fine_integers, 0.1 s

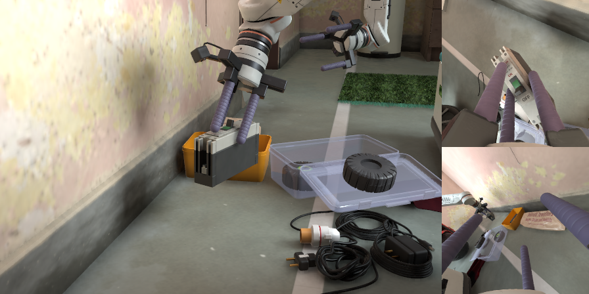R 565 -254 252, 65 76 -7, 76 -63 18, 116. L 664 455 183, 19 53 -83, 68 -68 -28, 47. Camera 438 1313 444, 25 -92 -31, -97 -26 -1
56487,-25382,25173,-17464,-10071,-17693,11600,66429,45521,18335,-24709,-9194,-5195,4706

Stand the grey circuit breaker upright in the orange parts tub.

56491,-25382,25143,-17459,-10072,-17705,11600,67510,42529,18818,-25566,-7286,-5699,3739
